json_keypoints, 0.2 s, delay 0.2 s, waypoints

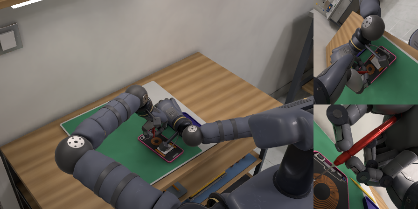R 681 36 836, 77 -5 -64, 62 31 73, 0, tips 35 65 102, 21 42 64, 5 40 64, -10 38 59, -22 38 55. L 556 110 844, 3 20 -98, -20 96 19, 0, tips 18 -36 106, 19 -57 108, 6 -45 63, -10 -43 56, -22 -42 51. Base. Camera -283 470 1796, 69 -31 -66, -39 -92 2
{"right": {"points": [588.4, 42.0, 911.9, 674.6, 33.4, 828.4, 687.0, 39.5, 842.9], "thumb": [34.8, 65.1, 101.9], "index": [20.7, 41.7, 63.9], "middle": [5.4, 40.0, 64.2], "ring": [-9.9, 38.0, 59.0], "little": [-22.1, 37.8, 54.8]}, "left": {"points": [553.0, 85.1, 961.0, 554.4, 119.2, 845.5, 558.5, 100.0, 841.6], "thumb": [17.9, -36.2, 106.4], "index": [18.8, -56.8, 107.6], "middle": [5.9, -45.4, 63.1], "ring": [-9.8, -43.1, 56.0], "little": [-21.9, -41.6, 50.7]}, "base": [0.0, 0.0, 0.000]}

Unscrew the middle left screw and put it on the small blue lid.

{"right": {"points": [588.4, 40.9, 911.5, 674.8, 33.0, 827.9, 687.1, 39.3, 842.4], "thumb": [34.3, 65.5, 101.7], "index": [20.6, 41.7, 64.5], "middle": [5.4, 39.7, 64.3], "ring": [-9.9, 38.0, 58.9], "little": [-21.8, 37.4, 55.0]}, "left": {"points": [558.3, 86.0, 958.8, 551.0, 119.8, 843.5, 559.7, 102.2, 839.5], "thumb": [18.8, -44.5, 102.8], "index": [19.7, -51.2, 105.2], "middle": [6.0, -45.3, 63.1], "ring": [-10.0, -42.5, 55.7], "little": [-21.6, -41.7, 50.6]}, "base": [0.0, 0.0, -0.001]}
